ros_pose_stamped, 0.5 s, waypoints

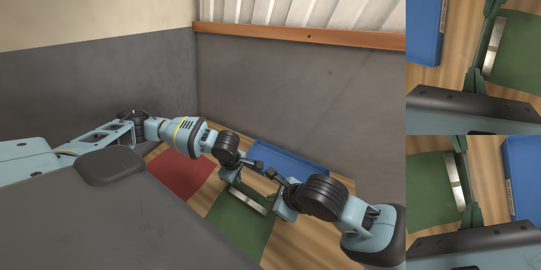R 446 -23 80, 22 26 -94, 97 0 23, 2. L 450 103 80, 22 -25 -94, -97 -1 -23, 2. Base. Camera 155 50 568, 58 44 -69, 60 -80 0
right_pose: {position: {x: 0.4465, y: -0.0234, z: 0.0804}, orientation: {x: -0.686, y: -0.707, z: -0.174, w: 0.013}}
right_gripper: {position: 0.0018}
left_pose: {position: {x: 0.4499, y: 0.1029, z: 0.0802}, orientation: {x: 0.688, y: -0.705, z: 0.170, w: 0.008}}
left_gripper: {position: 0.0017}
base: {forward: 0.0000, left: 0.0000, turn_left: 0.000}

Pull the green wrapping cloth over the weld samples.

right_pose: {position: {x: 0.3842, y: -0.0248, z: 0.0463}, orientation: {x: -0.653, y: -0.701, z: -0.271, w: -0.096}}
right_gripper: {position: 0.0015}
left_pose: {position: {x: 0.3895, y: 0.1041, z: 0.0465}, orientation: {x: 0.655, y: -0.699, z: 0.268, w: -0.103}}
left_gripper: {position: 0.0014}
base: {forward: -0.0001, left: -0.0001, turn_left: 0.000}
